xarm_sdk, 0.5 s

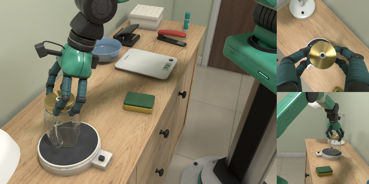R 770 58 161, 42 3 -91, 8 -100 0, 58, tips 19 -37 146, 18 36 146, -18 37 146, -18 -38 146. Camera 797 585 576, -32 -73 -61, -92 38 3
arm.set_servo_cartesian([770.4, 58.0, 161.1, -180.0, -24.9, 4.6])
arm.set_gripper_position(389)
arm.move_thumb(18.9, -37.3, 146.3)
arm.move_index(18.4, 36.3, 146.3)
arm.move_middle(-18.4, 36.5, 146.2)
arm.move_ring(-18.4, -37.6, 146.1)

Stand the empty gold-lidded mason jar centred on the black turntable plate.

arm.set_servo_cartesian([770.4, 58.0, 160.1, -180.0, -24.9, 4.7])
arm.set_gripper_position(547)
arm.move_thumb(19.0, -51.8, 146.3)
arm.move_index(18.4, 51.4, 146.5)
arm.move_middle(-18.4, 51.6, 146.3)
arm.move_ring(-18.4, -52.2, 146.2)
